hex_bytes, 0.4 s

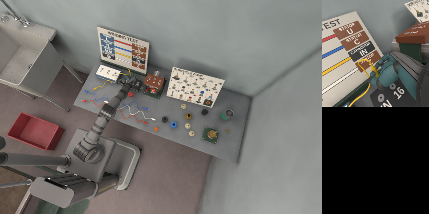R -220 1307 704, -31 37 88, 95 3 32, 2, tips 16 28 90, 16 49 91, 5 37 53. Base. Camera 1416, 2 95 31, 100 -2 0

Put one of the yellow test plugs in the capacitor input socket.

7FD7F4801800800800FFF800800800800800800800800800800800800
